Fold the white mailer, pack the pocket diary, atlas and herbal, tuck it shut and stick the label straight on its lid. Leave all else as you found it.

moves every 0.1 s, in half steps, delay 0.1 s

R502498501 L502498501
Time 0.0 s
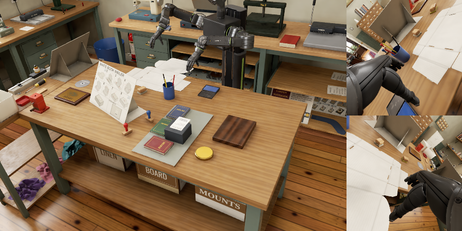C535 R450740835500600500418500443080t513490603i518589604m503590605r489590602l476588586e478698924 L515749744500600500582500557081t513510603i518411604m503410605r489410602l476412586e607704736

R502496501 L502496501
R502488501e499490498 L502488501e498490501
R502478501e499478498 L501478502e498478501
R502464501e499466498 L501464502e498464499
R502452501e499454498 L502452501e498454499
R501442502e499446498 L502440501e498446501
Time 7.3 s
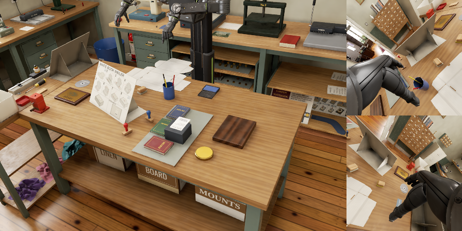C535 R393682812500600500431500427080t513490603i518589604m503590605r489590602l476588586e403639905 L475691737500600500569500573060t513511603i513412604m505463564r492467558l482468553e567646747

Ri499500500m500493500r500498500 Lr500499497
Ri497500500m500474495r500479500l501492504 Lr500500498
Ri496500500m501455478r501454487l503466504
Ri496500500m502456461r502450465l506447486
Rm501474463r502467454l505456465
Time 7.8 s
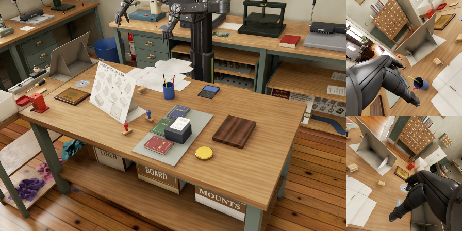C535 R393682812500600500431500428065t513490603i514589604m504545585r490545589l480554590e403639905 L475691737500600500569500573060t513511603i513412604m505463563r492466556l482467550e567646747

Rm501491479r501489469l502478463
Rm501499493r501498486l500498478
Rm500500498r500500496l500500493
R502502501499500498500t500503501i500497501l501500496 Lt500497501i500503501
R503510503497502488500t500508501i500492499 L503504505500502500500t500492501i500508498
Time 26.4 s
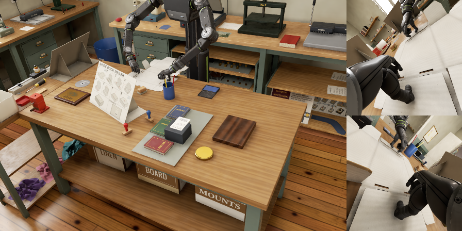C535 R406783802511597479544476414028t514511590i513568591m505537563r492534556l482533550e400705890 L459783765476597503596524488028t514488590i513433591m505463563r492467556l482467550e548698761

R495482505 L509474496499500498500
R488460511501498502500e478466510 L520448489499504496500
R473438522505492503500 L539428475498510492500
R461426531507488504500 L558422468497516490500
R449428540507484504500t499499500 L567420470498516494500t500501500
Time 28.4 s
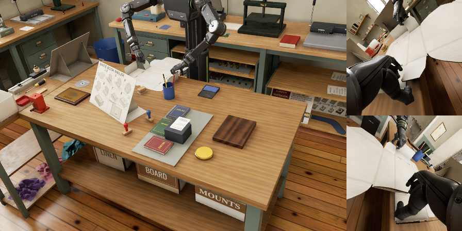C535 R416772825507599488548486413028t513511591i513568591m505537563r492534556l482533550e390685906 L485781778486599502598514483029t513489591i513433591m505463563r492467556l482467550e561685758

hold
hold
R503498503
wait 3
R513496501500504500500 L499508511500510500500
R522492498500506500500 L495516520500518500500
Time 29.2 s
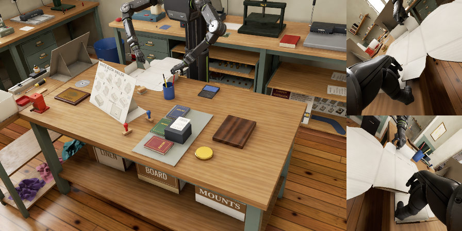C535 R417772825507599488548486413028t513511591i513568591m505537563r492534556l482533550e390685906 L485781778486599502598514483029t513489591i513433591m505463563r492467556l482467550e561685758

R531490492500508500500 L486518524500518500500
R526490489500508500500 L481510522
R520488489500508500500 L484496517500504500500
R513490493498508501500e497448433 L488480509500498500500
R513490493498508501500e500468454 L492466508500496500500e478468485
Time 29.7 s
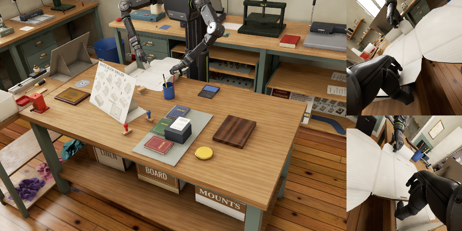C535 R421770823507599487543485411028t513511591i513568591m505537563r492534556l482533550e388673892 L482783782487599503596514475029t513489591i513433591m505463563r492467556l482467550e557687758

R513492495498506501500e502482468 L490458509500496500500e479458483
R518492489498508499500e504488468 L483452513500492500500e468454481
R521492486498508499500e505490465 L475450515500488500500e467458484
R526494483498512499500e507494463 L466452521500482500500e463468487
R530496480498514499500e509500463 L459458525501476502500e464482491
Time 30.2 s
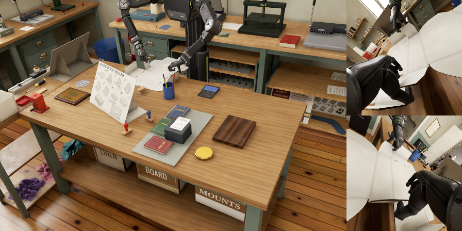C535 R424769821506599485538484409028t513511591i513568591m505537563r492534556l482533550e389670885 L479774784486599503597514480029t513489591i513433591m505463563r492467556l482467550e551679755

R535502476496516499500e510508460 L450468532501470504500e467508498
R537506474496518499500e513518462 L441476536502466506500e468532504
R539512473494518500500e514530465 L434492542500464508500t500499499
R539520473494520500500e514542474 L434506542500466508500
R535526476494520500500e513554486 L438524539498468509500
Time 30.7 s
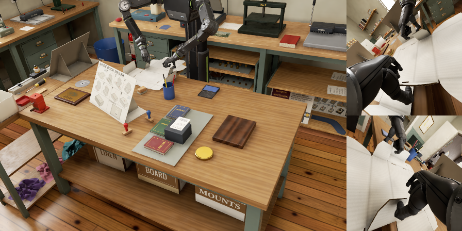C535 R431770816505598482527481406028t512511591i513568591m505537563r492534556l482533550e391673878 L468770790483599500599517501029t513489591i513433591m505463563r492467556l482467550e544684755

R531534477493520498500e515564494 L447536533498470509500t501500500
R525542483493518498500e516568500 L460548527498474509500
R519546487493516498500e519574508 L472556520498478509500
R517552487t500500499e520572511 L481564513
R518550489e520564507 L484554510500492506500
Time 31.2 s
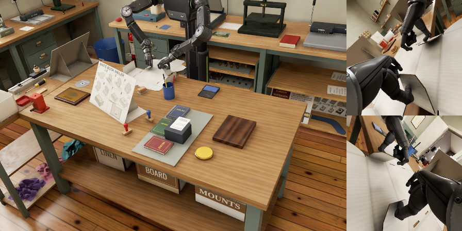C535 R436778811504597477515477404028t512511591i513568591m505537563r492534556l482533550e394686878 L458777795478598496596522519028t513489590i513433591m505463563r492467556l482467550e536697761

R513536495 L490538511
L496522507
R504514501t502498500
R501508498 L499502498t501501500
R491486498500498500500 L503480489499502498500
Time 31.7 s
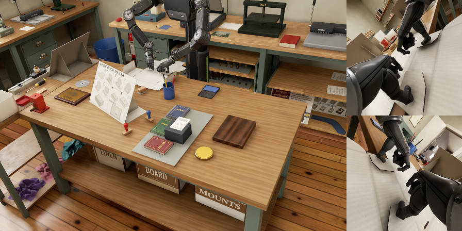C535 R437782811503597477514476404026t510513590i513568591m505537563r492534556l482533550e395690878 L457783797477597495595524521027t512488590i513433591m505463563r492467556l482467550e534701763

R478458504502494499500t504496501 L511452480501506496500
R461434518504482501500t504496501 L534428471500518494500t501501500
R450416538509472502500t502498500 L555414465502530491500t501501500
R439414551509468504500t500499500 L570414461502532491500
R436416554509472502500t498501500 L574416460502528491500t499500500e587406475
